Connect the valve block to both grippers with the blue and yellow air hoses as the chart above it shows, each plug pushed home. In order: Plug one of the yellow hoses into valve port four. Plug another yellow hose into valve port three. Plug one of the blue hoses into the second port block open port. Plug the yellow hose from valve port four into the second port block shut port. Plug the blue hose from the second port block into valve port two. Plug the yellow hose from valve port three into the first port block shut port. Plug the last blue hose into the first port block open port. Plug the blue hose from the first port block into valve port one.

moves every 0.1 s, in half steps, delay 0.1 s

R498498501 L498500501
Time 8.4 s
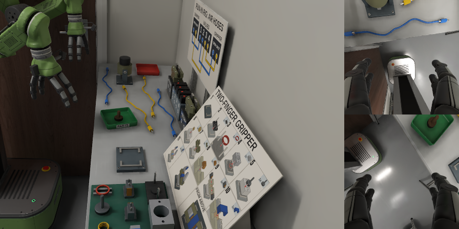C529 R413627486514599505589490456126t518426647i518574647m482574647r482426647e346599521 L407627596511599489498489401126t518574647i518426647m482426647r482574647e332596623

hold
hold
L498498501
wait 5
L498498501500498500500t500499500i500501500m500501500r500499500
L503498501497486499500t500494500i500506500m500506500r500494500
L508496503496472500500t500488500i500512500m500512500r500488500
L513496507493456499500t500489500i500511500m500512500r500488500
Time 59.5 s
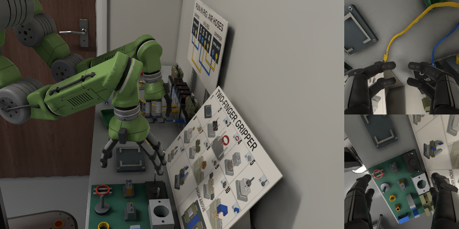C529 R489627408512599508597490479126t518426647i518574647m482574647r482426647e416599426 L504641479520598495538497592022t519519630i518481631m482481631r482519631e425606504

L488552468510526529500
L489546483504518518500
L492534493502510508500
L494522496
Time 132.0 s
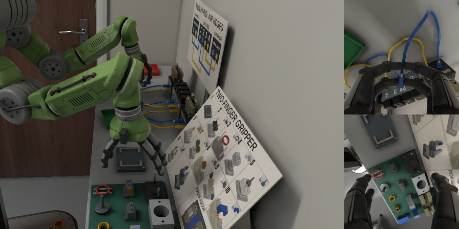C529 R489627408512599508597490479126t518426647i518574647m482574647r482426647e416599426 L489639555529596500524493597000t519508630i518494630m482488629r482511629e408611533

L555534506471456535500
L543540501477462530500
L530542498484470521500
L518540496489478514500
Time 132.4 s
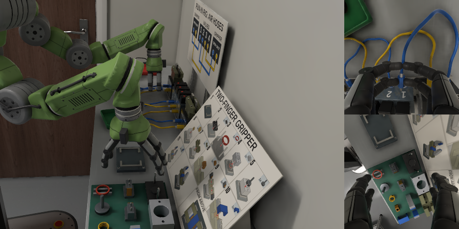C529 R489627408512599508597490479126t518426647i518574647m482574647r482426647e416599426 L499647555507599486493514599000t519508630i518494630m482488629r482511629e425603539

L511532495494486505500
L505524497498494501500
L504514498
hold
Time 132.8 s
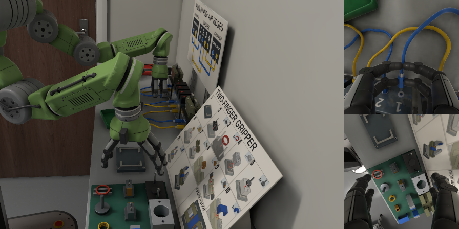C529 R489627408512599508597490479126t518426647i518574647m482574647r482426647e415599426 L502653555503598483484518597000t519508630i518494630m482488629r482511629e428602540

L499502498
hold
hold
hold
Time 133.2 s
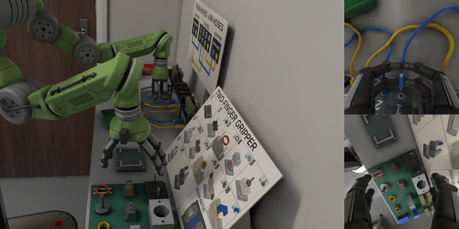C529 R489627408512599508597490479126t518426647i518574647m482574647r482426647e416599426 L502654554504598483484518597000t519508630i518494630m482488629r482511629e427602540

L503498501
L510496502
L515496504
L515498504
L517500503
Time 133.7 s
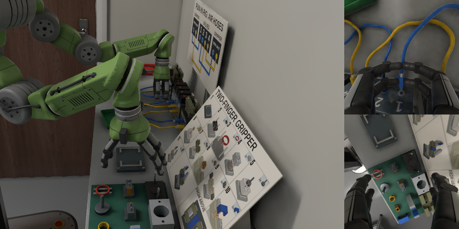C529 R489627408512599508597490479126t518426647i518574647m482574647r482426647e416599426 L504654555504598483484518597000t519508630i518494630m482488629r482511629e430600540

L517496503
L511496504
hold
hold
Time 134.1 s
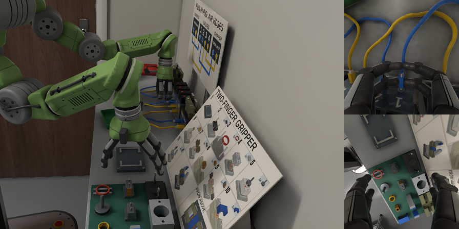C529 R489627408512599508597489479126t518426647i518574647m482574647r482426647e416599426 L507654555503598483484518597000t519508630i518494630m482488629r482511629e432598541

hold
L510498502
L515498504
L517498503
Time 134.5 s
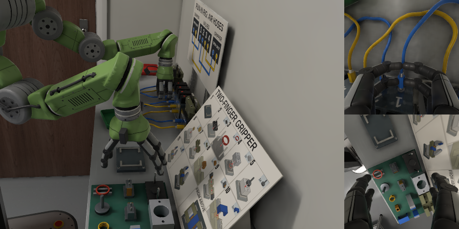C529 R489627408512599508597490479126t518426647i518574647m482574647r482426647e416599426 L508654556504598483484518597000t519508630i518494630m482489629r482511629e433597541

L520496504
L522496504
L520498504r500473479
hold
